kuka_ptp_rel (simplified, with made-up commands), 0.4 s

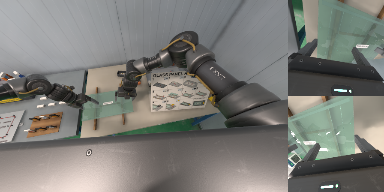R joints 86 -8 -120 84 -42 1 -5, 450 117 932, -4 32 -94, 12 -94 -33, 110. L joints 74 65 -103 111 -52 -3 -42, 416 357 933, 4 -32 -95, 13 -94 33, 110. Torso joints 873. Base. Camera 119 -3 1551, 49 -3 -87, -6 -100 0

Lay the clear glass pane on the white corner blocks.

R: PTP_REL {A1 0.01, A2 0.00, A3 0.01, A4 0.06, A5 -0.01, A6 -0.04, A7 0.03}
R: GRIP(109.6)
L: PTP_REL {A1 0.00, A2 0.03, A3 0.00, A4 0.05, A5 0.01, A6 -0.03, A7 0.01}
SET_base({forward 7.9, left 0.0, turn_left 0.01})
